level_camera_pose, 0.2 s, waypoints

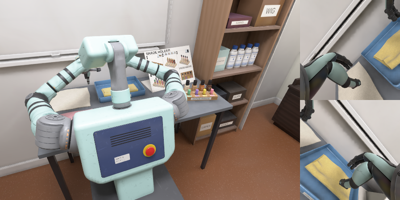R -186 539 1067, -6 99 13, -38 -14 91, 42, tips 13 12 104, 18 67 105, 3 66 105. L -368 539 991, -5 99 14, 37 15 -92, 43, tips 13 -12 105, 18 -67 106, 4 -67 105. Base. Camera 707, 2 56 83, 100 -4 0
R453635517494599513462486591042t500500500i500500500m500500500 L408635498495599514537515408043t500500500i500500500m500500500 B500500500

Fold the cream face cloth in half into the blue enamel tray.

R454635517494599513462486591042 Lt500501500m500499500 B500557500
